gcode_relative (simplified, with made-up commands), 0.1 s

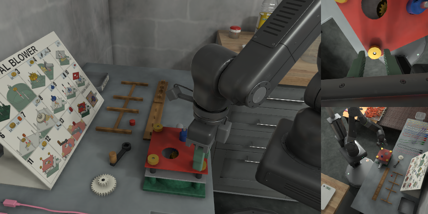R 279 278 113, 0 0 -100, 9 -100 0, 35. Base. Camera 145 662 514, 46 -70 -55, -82 -57 3

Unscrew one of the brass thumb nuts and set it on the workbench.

G91 G1 X-0.1 Y-0.1 Z-3.5
